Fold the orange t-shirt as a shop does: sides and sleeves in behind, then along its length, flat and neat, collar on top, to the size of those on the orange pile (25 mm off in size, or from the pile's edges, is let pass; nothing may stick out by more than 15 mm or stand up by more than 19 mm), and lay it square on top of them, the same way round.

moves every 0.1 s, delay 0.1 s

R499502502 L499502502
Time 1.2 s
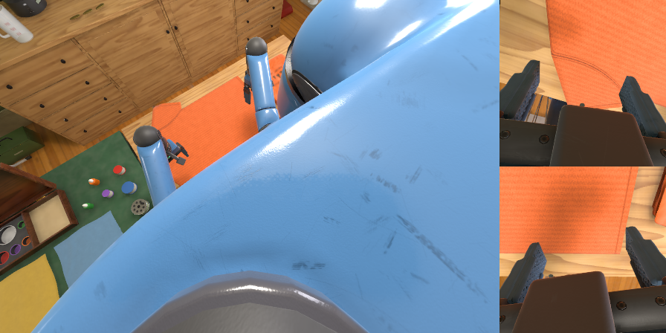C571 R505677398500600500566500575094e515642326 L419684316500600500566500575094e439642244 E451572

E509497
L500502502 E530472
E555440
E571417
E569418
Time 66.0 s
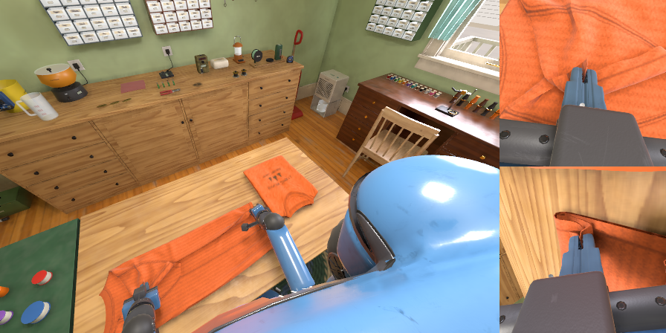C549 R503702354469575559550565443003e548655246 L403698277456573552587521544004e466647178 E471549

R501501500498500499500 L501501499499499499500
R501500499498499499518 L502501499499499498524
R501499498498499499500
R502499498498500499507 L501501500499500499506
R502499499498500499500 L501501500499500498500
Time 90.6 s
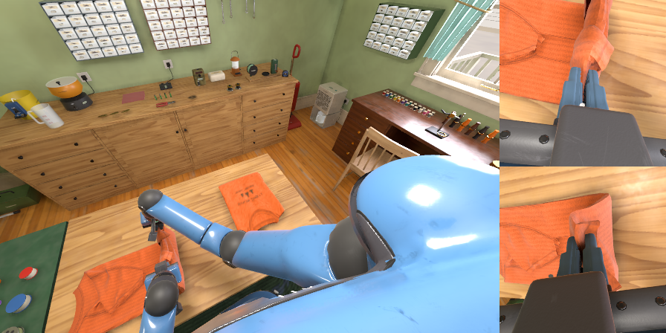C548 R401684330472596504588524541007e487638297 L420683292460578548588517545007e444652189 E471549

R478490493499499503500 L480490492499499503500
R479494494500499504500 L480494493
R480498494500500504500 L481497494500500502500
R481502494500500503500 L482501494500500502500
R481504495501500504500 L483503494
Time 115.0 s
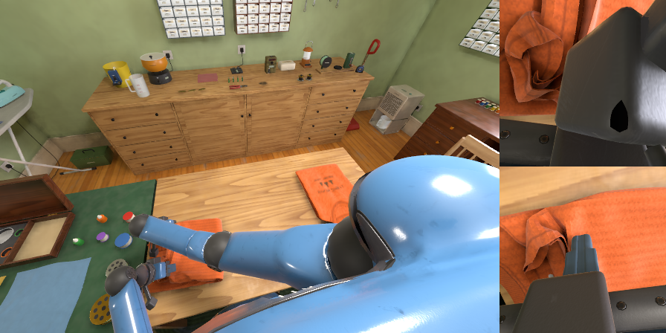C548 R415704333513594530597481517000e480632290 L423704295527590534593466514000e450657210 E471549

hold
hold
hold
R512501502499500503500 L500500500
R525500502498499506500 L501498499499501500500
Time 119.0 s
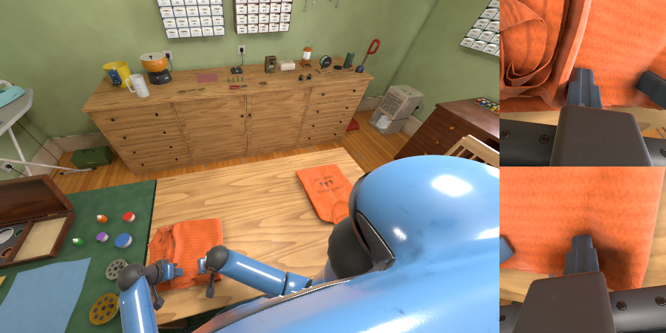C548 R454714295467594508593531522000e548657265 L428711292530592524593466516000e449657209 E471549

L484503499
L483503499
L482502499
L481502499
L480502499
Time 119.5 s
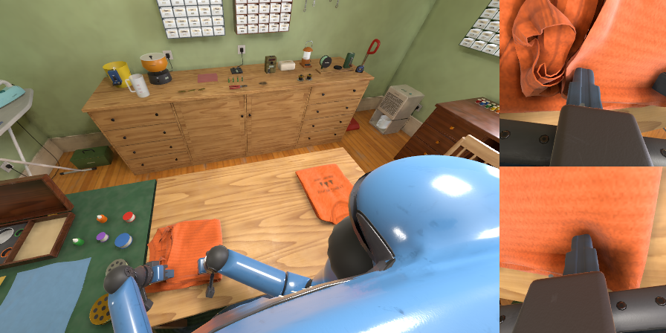C548 R454714295467594508592531522000e548657265 L419711291530592524593466516000e448658213 E471549

L481502499
L482502499
R501503502 L483502499
L484502499
L485502500
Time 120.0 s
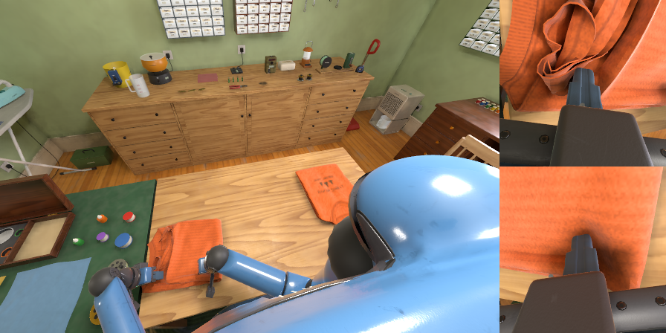C548 R454714296467594508593531522000e548657265 L409712289530592524593466516000e445658217 E471549

L487502500
L489502500
L491501500
L494499500
L495496500
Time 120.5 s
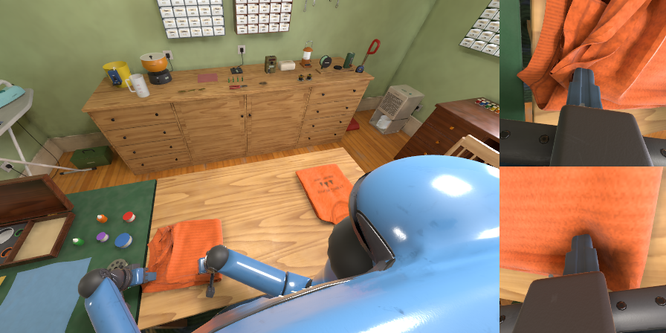C548 R454714296467594508593531522000e548657265 L402711288530592524593466516000e442658220 E471549

L496489501
L497484501
L497481501
L498481501
L499489502
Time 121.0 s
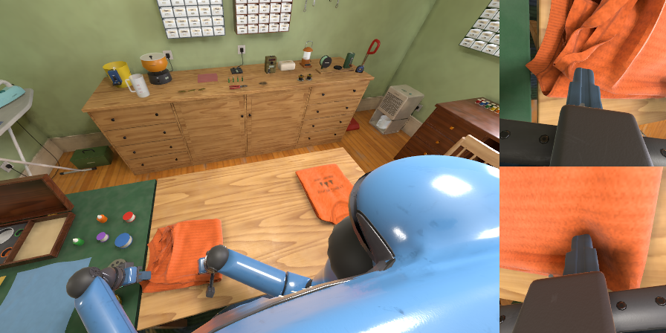C548 R454714296467594508593531522000e548657265 L400703288530593524593466516000e441658221 E471549

L500498502
hold
hold
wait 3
R501494502 L503499504
R501485502 L506497506
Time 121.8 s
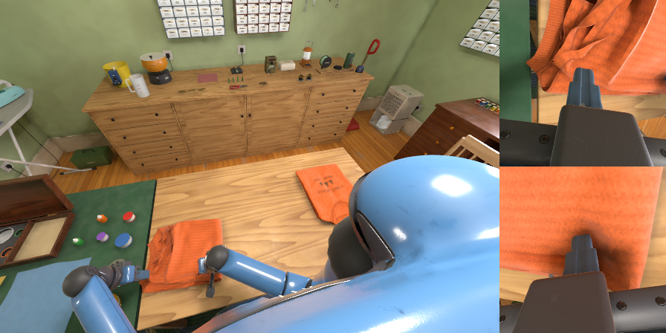C548 R454713296467594507593531522000e548657265 L400701288530592524593466516000e440658221 E471549

R500481503 L508497508
R499482504 L509497510
R499486505 L510498512
R499489506 L511499513
R499493508 L513500514
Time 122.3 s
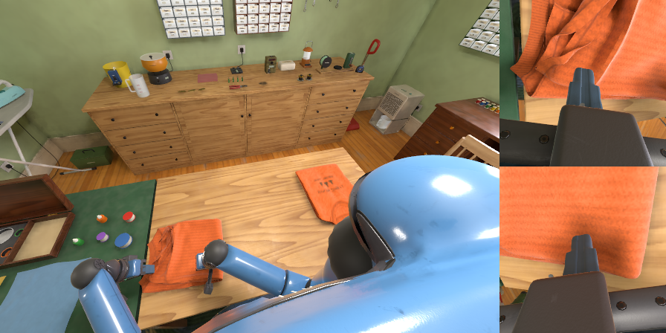C548 R454704297467594508593531522000e548657265 L405699293530593523593466516000e441658222 E471549

R498497511 L514501516
R496499518 L517502521
R495499524 L520503526
R495500529 L522503528
R494500531 L523503529
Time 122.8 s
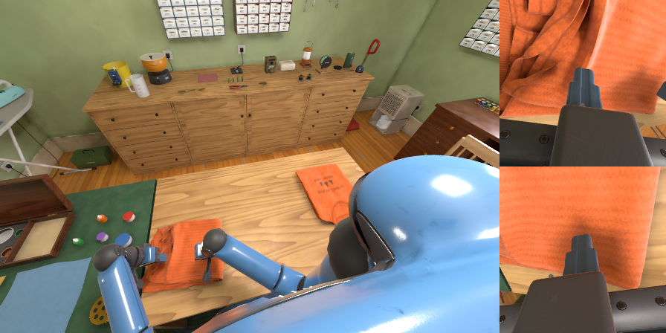C548 R452701306467594507593531522000e543658267 L415699303530593523593466516000e440657224 E471549

R494500529 L521503527
R495500526 L517504524
R497501519 L512504517
R498502511 L507505510
R499506505 L504507504
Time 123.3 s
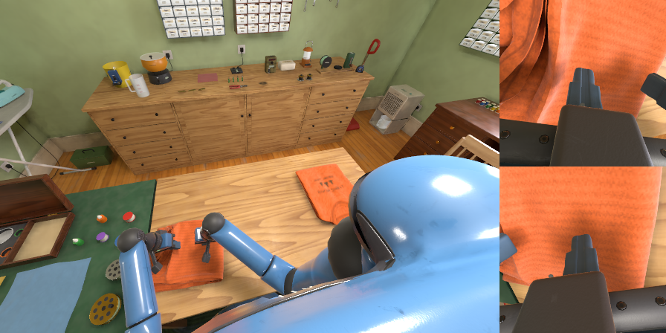C549 R450701318467594507593531522000e535658271 L424700315530593523593466516000e439657230 E471549

R500511502 L501510502
R501516501 L500513501
R500520501 L500515501
R500522501 L500516501
R500520501 L500515502
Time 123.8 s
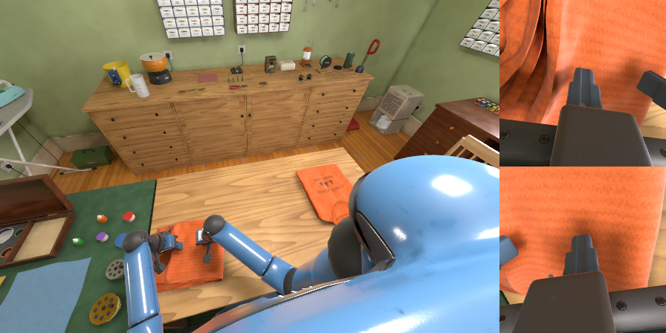C548 R449708319467594507593531522000e535658272 L425706315530593523593466516000e439657230 E471549

R501517501 L500513502
R501513501 L500510501
R500508501 L499507501
R500504501 L498504501
L496502501
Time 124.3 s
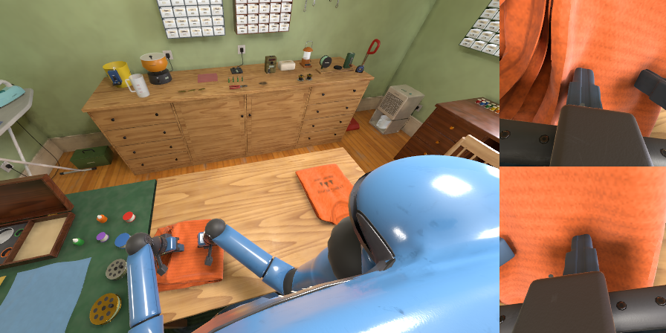C548 R449714319467594508593531522000e535658272 L424711315530593523593466516000e439657230 E471549

L493502501
L491503500
L489503500
L487503500
L485503499
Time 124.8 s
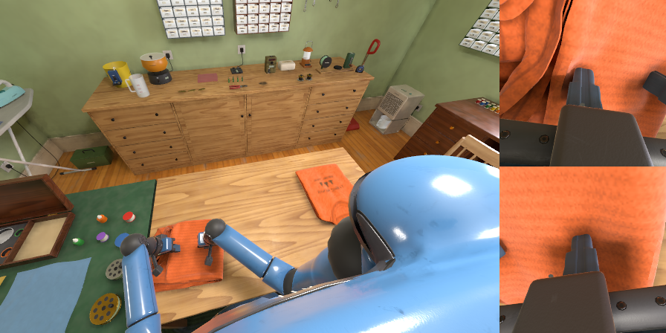C548 R449714319467594508593531522000e535658272 L419711315530592524593466516000e438657231 E471549

L483502499
L482502499
L482502499
L482502499
L481502499
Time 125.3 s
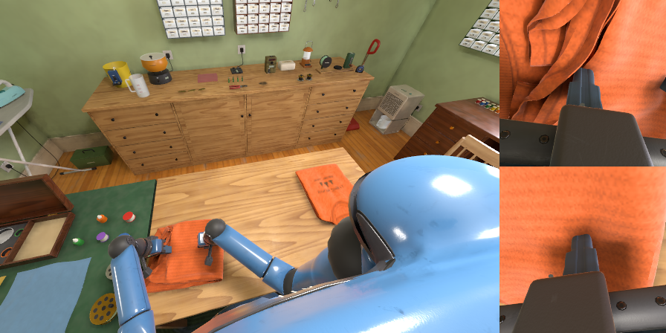C548 R449714319467594508593531522000e535658272 L410711313530592524593466516000e435656233 E471549

L482503499
L482502499
L483502499
L484502499
L485502499
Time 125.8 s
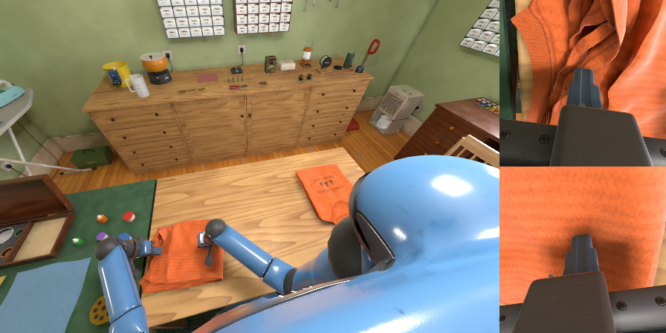C548 R449714319467594508593531522000e535658272 L400712312530592524593466516000e431655236 E471549

L487502500
L489502500
L491502500
L493501500
L495497501
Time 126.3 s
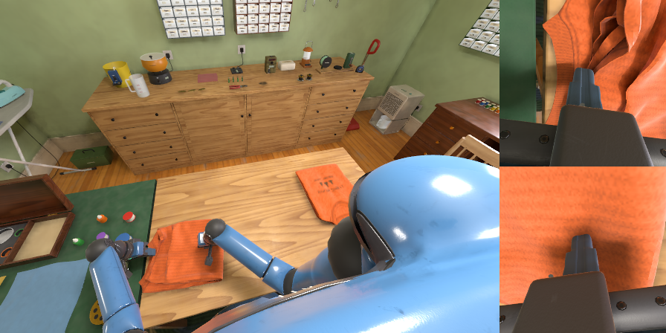C548 R449714319467594508593531522000e535658272 L394712311530592524593466516000e427654238 E471549

L496493501
L496488501
L497484501
L498482501
L499483501
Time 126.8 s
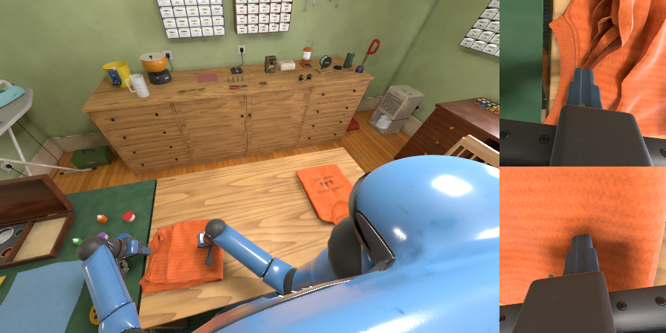C548 R449714319467594508593531522000e535658272 L392705311530593524593466516000e426653238 E471549

L499490501
hold
hold
L500502502
R500501502 L502501503
R500493502 L509499505
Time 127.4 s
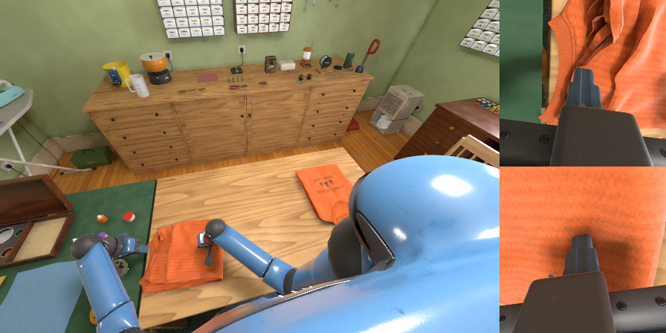C548 R449714319467594508593531522000e535658272 L391701311530593524593466516000e426653238 E471549

R500484502 L517498508
R500481503 L519497510
R500483504 L517497510
R499486505 L514499510
R499489505 L512500511
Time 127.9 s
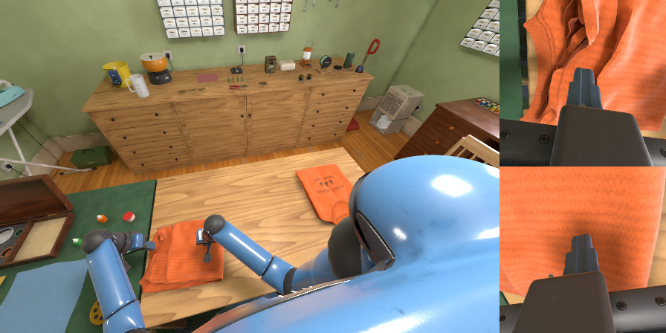C548 R449706320467594508593531522000e534658272 L399699314530593524593466516000e429654238 E471549

R498493507 L509501512
R497497510 L506501513
R494499515 L503502516
R492500520 L502502519
R491499524 L501503520
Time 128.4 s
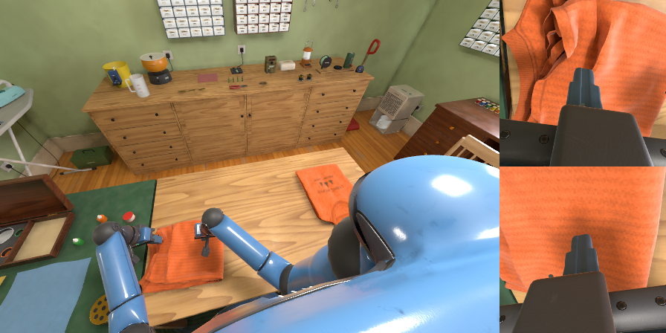C548 R448702324467594508593531522000e531657275 L403698321530593524593466516000e429653242 E471549

R490500525 L500504521
R490501524 L500504520
R491500521 L499503517
R494500515 L499504512
R496502510 L500505507
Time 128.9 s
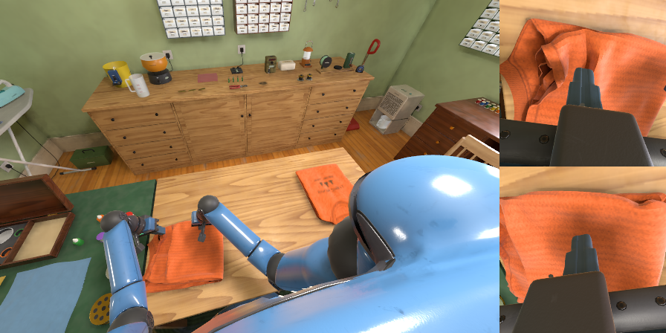C548 R443701336467594507593531522000e523655282 L404699330530593523593466516000e426650249 E471549

R499507505 L500507504
R500511502 L500511502
R500516501 L500514502
R500520501 L500517502
R500521501 L500517502
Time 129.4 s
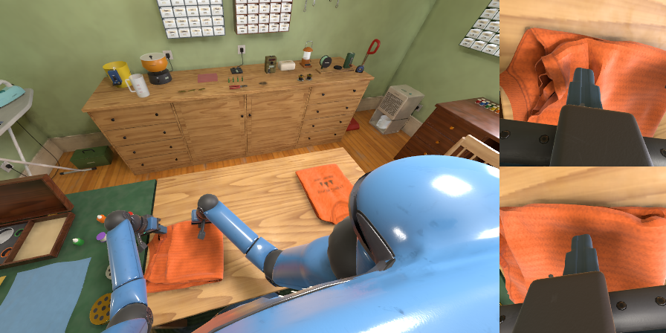C548 R442705339467594508593531522000e521655284 L403704332530593523593466516000e425649251 E471549

R500520501 L500517501
R500517501 L500514501
R500514501 L500511501
R500508502 L500508502
R500504502 L499505502
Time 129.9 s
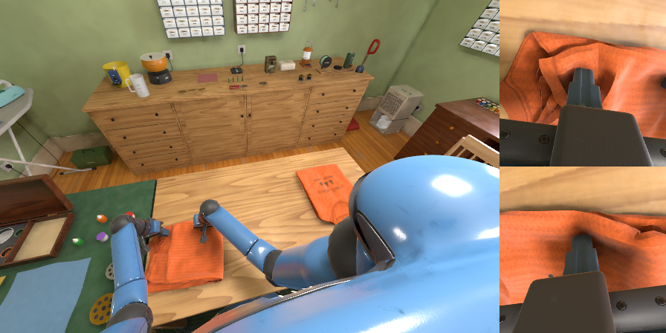C548 R442714339467594508593531522000e521655284 L403711332530592524593466516000e425649251 E471549

L498503501
L496503501
L495503502
L494503502
L493503502
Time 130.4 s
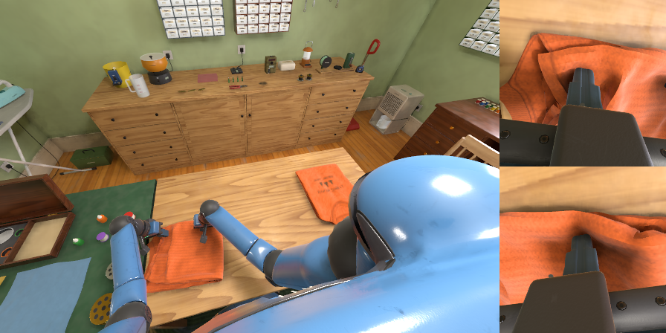C548 R441714339467594508593531522000e521654284 L402712332530592524593466516000e424649252 E471549

L492503501
L491502501
L491502502
L491503502
L491503501
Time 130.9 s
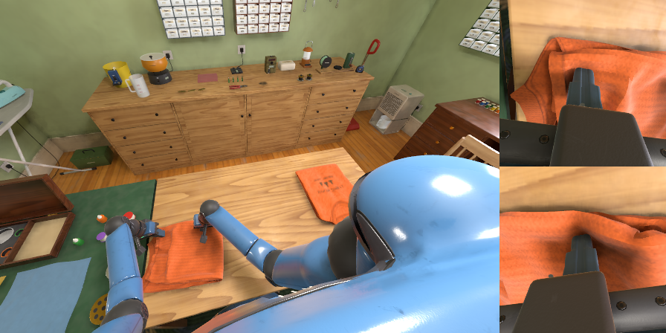C548 R441714339467594508593531522000e521654284 L397712332530592524593466516000e422647253 E471549

L490502501
L489503501
L490503501
L491502501
L491502501
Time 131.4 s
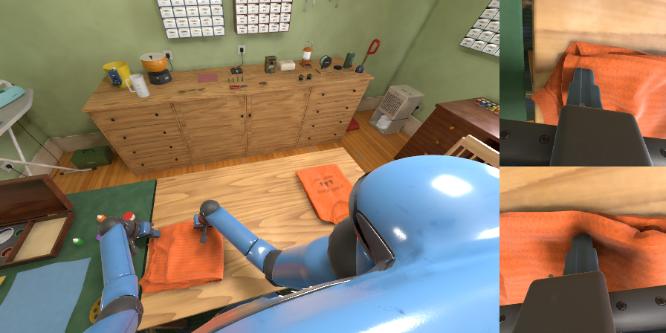C548 R441714339467594508593531522000e521654284 L392713332530592524593466516000e419646254 E471549

L491503502
L492503502
L493502501
L494502501
L495501501
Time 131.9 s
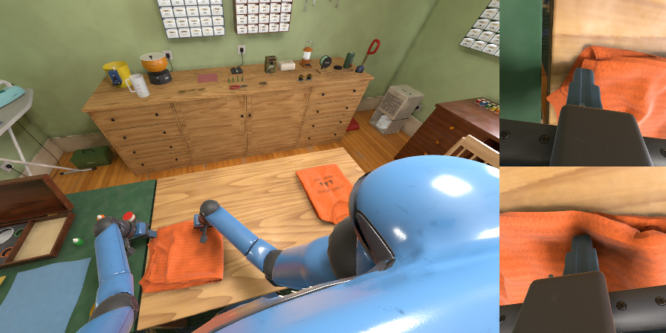C548 R441714339467594508593531522000e521654284 L388713331530592524593466516000e416644256 E471549

L495498501
L496493501
L497487502
L497483502
L497481501
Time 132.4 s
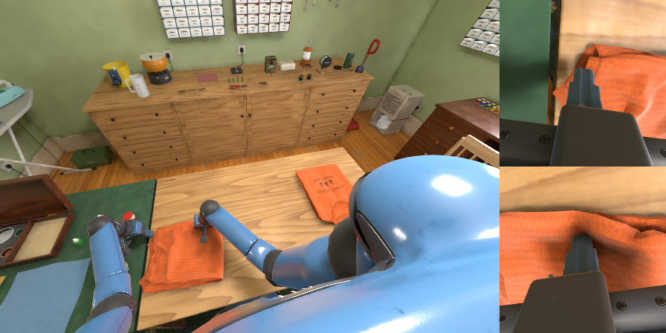C548 R441714339467594508593531522000e521654284 L386709331530593524593466516000e416644255 E471549

L498482501
L499489502
hold
hold
hold
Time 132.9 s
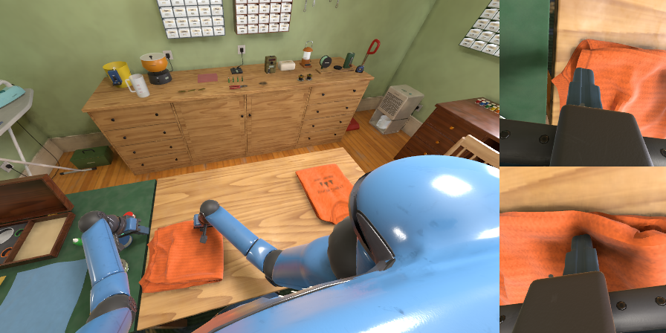C548 R441714339467594508593531522000e521654284 L385700331530593524593466516000e416644255 E471549

hold
R501494501 L502502500
R501485500 L503501498
R500482499 L504500497
R501483498 L505500495
R501486497 L506501494
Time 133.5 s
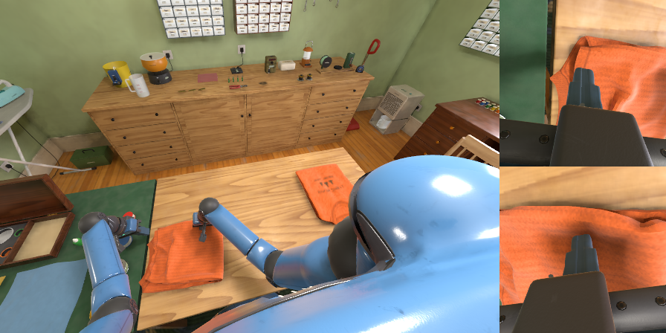C548 R442708338467594508593531522000e522655283 L386700329530593524593466516000e417645253 E471549

R501490496 L505502494
R501495496 L505502493
R502500494 L506501492
R502501490 L508502489
R503502485 L509502486
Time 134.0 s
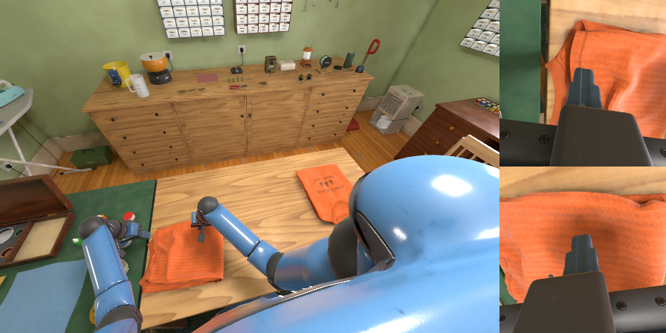C548 R442703335467594508593531522000e523655282 L389700324530593524593466516000e420648249 E471549

R503502481 L510503483
R504502478 L510503482
R504502475 L511503481
R504502473 L511503480
R504502472 L511503480
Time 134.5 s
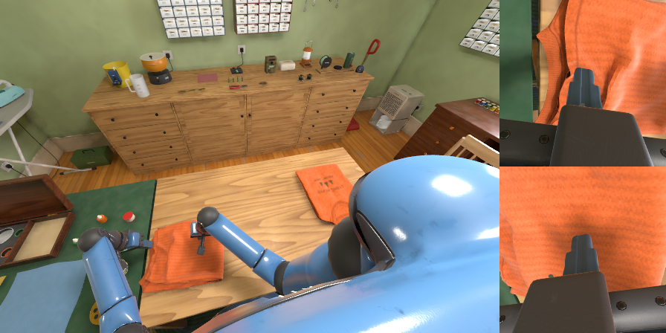C548 R444703323467594508593531522000e529657276 L394700314530593524593466516000e427653240 E471549

R505502473 L511504481
R505502475 L510504482
R504502476 L509504483
R503502479 L508504486
R502502484 L507504489
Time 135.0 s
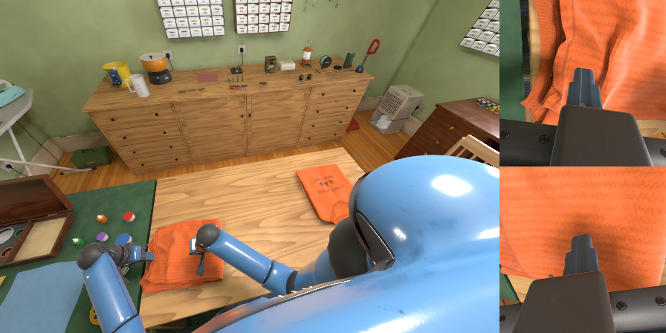C548 R446703308467594508593531522000e537658270 L400701303530593524593466516000e434656230 E471549

R502502489 L505504493
R501502493 L503505496
R501505497 L502508498
R501509499 L502512500
R500514500 L501515501
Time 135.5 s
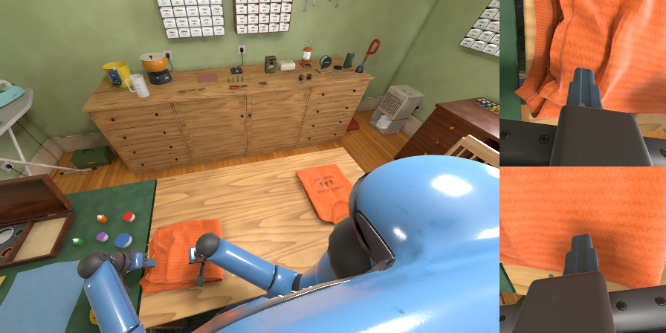C548 R447703302467594508593531522000e540658268 L402703298530592524593466516000e437657226 E471549

R500517501 L501517501
R500518501 L501518501
R501518500 L501518501
R501515500 L500514501
R501511501 L500510501
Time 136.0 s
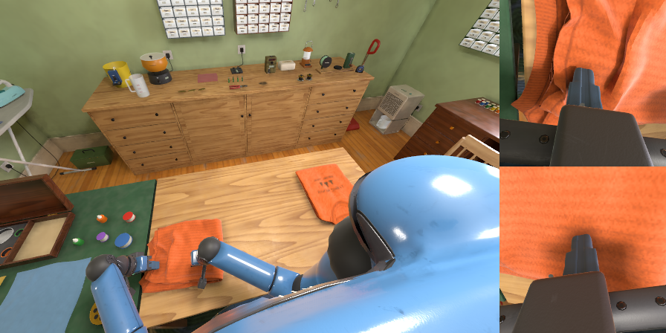C548 R447712301467594508593531522000e540658268 L403712298530592524593466516000e437657226 E471549

R501506501 L500506501
R502504501
R504503501
R506503502
R507503502
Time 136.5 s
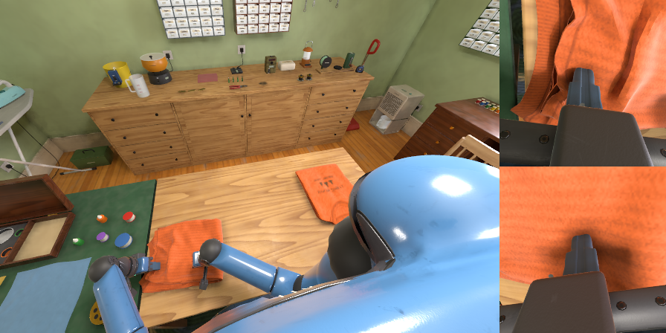C548 R448714301467594508592531522000e541658268 L403714298530592524593466516000e437657226 E471549

R509503502
R510503502
R510503503
R510503503
R510503503
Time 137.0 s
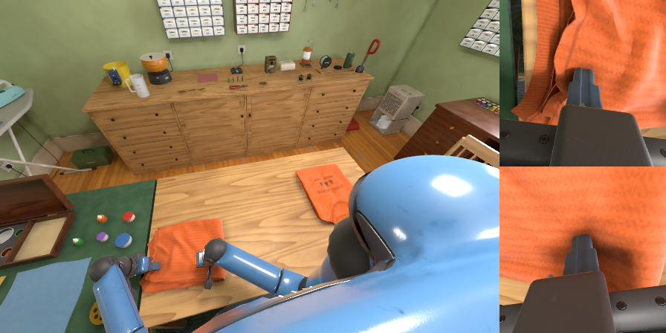C548 R452714301466594508592531522000e544658266 L403714298530592524593466516000e437657226 E471549

R510503503
R510502503
R509503503
R507503502
R505501502
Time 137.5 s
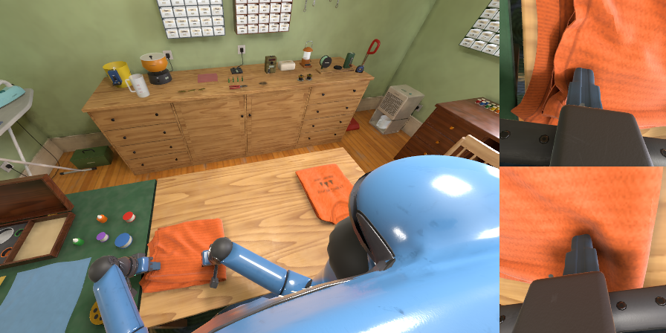C548 R457714302466594508592531522000e548657264 L403714298530592524593466516000e437657226 E471549

R504499502
R504495502
R503489501
R502484501
R501481501
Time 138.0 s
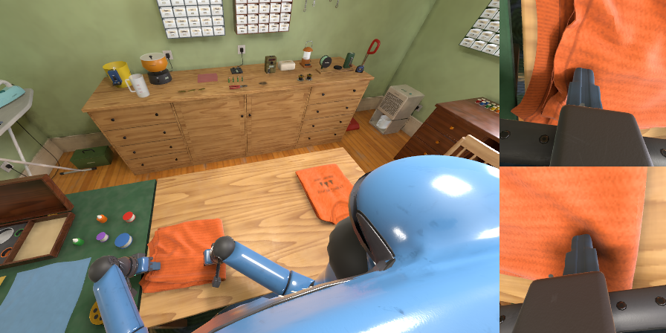C548 R459711302467594508593531522000e549657263 L403714298530592524593466516000e437657226 E471549

R501480502
R500480502
R500488501
hold
hold
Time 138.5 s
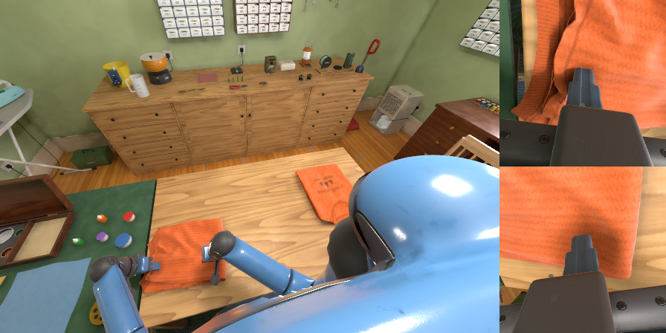C548 R459700302467594508593531522000e549657264 L403714298530592524593466516000e437657226 E471549

R500502502
R500502503500500500514 L500502501500500500514
R499501506500501499506 L501498501500500501506
R498500510500501499508 L501493500500500502508
R497500514500500498500 L501488500501499503500
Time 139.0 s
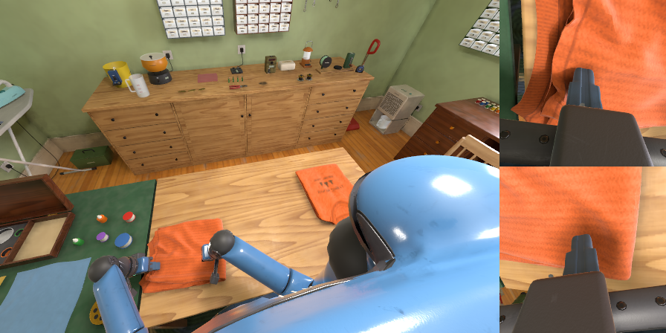C548 R459700303468594508593530521000e548657264 L403713298529593524593467516000e438657225 E471549

R497500517501500498505 L502484500502499504511
R497499519501500498500 L504482499502500504500
R496499520501500497507 L506483498501499504515
R496500521502501497500 L507488498502499505500
R496501521502501497506 L508492498502500506506
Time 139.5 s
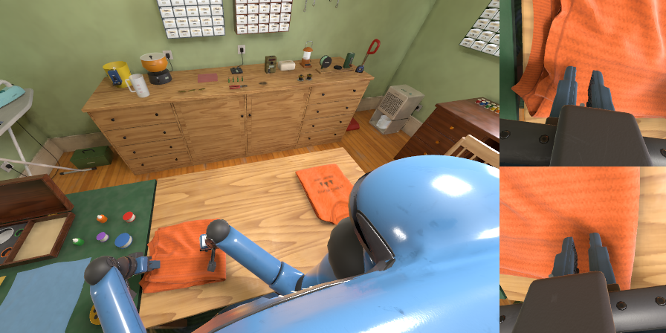C548 R457699313472595510594525521017e541658267 L405703297521594527595474517017e442658221 E471549

R494501521501501497500 L510496498502500506500
R493501522501502498507 L513498498503500507507
R493502521501502498500 L516499498504500507500
R492502520502502497507 L520500498504501507507
R491501520502502497500 L523500498503501507500
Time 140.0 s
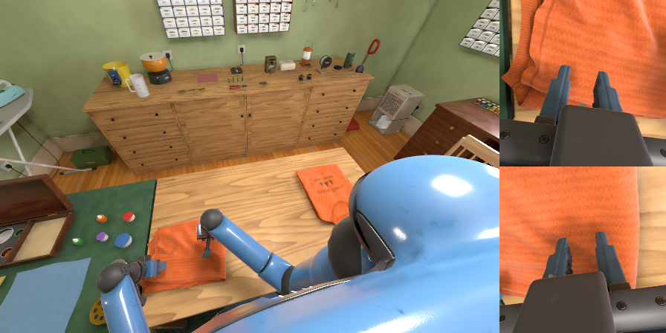C548 R454699324477597513596520519036e533657273 L412700295509594533598485515036e449658211 E471549

R490501520501502498506 L525500499503500507506
R490502518501502498500 L527500499504500507500
R489502516502502498506 L530500499504501507506
R489502515502501498500 L531500499503501506500
R489501513501501498505 L530500499503500506505
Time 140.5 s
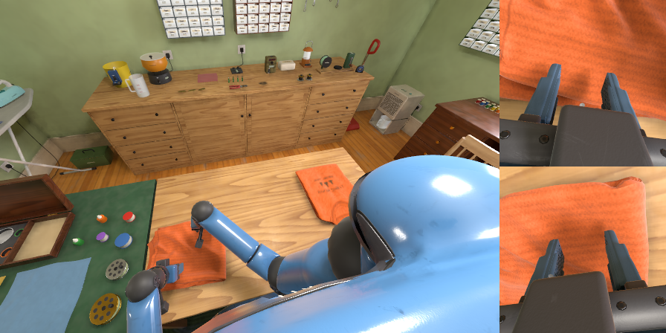C548 R448699333482597517598515516049e524656279 L427700293496592539599498514049e452655197 E471549

R490502511501502498500 L529501500503500506500
R491502510501502498503 L529502500503501505504
R492502509501501499500 L527501500503501504500
R493502507501501499503 L524501500502500503500
R493502506 L520501500501500503500
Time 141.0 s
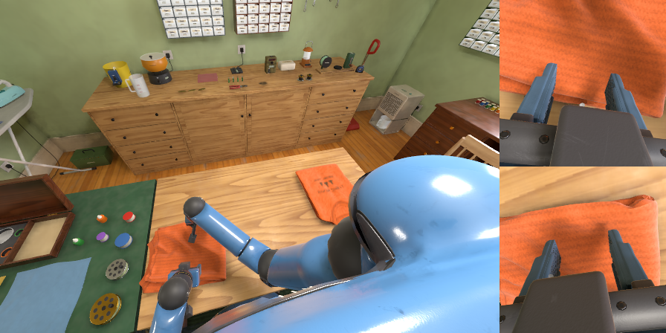C548 R443699338486597519598511514060e517653284 L443699292487589544599508513058e443653188 E471549

R495502505500500499500 L516501500501501502500
L509502501
L503502502500500500503
R500502501
hold
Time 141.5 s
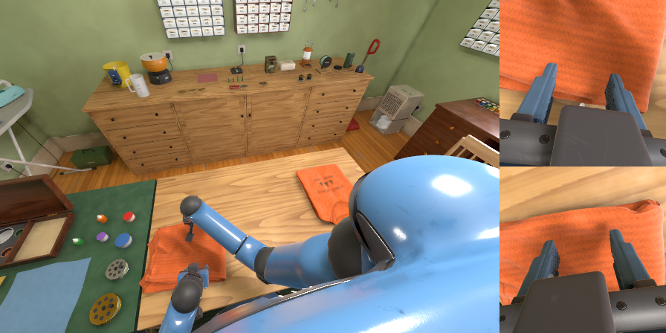C548 R441699340487597519599510514060e514652285 L448699292485588546599510513058e438653189 E471549

hold
hold
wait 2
B499497500
B496489500
B492477500
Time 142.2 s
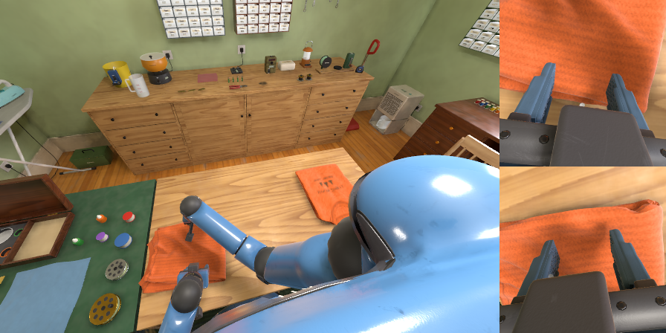C548 R441699340487597519599510514060e514652286 L449699292485588546599510513061e438653189 E471549

B488468500
B486463500
B486463500
B489468500
B492477500
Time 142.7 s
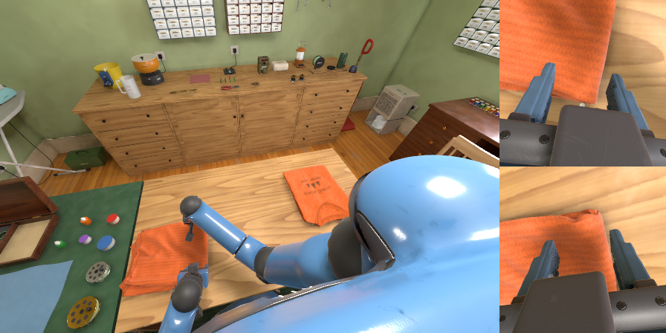C548 R440699340487597519598511514060e510652286 L447699292484588546599511513061e434653189 E471549

L495503501 B496488500
hold
hold
hold
hold
